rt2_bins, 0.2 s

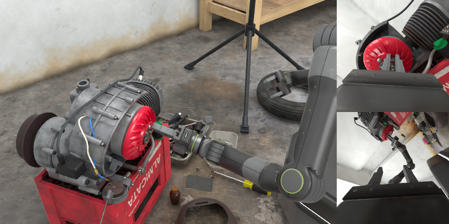R 456 -37 315, -21 95 23, -67 3 -74, 58. L 437 551 412, 85 48 20, 41 -39 -83, 12. Camera -333 1043 1117, 67 -47 -58, -60 -80 -4

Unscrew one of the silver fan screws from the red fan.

0 128 128 128 128 128 128 120 127 128 129 99 110 124 192
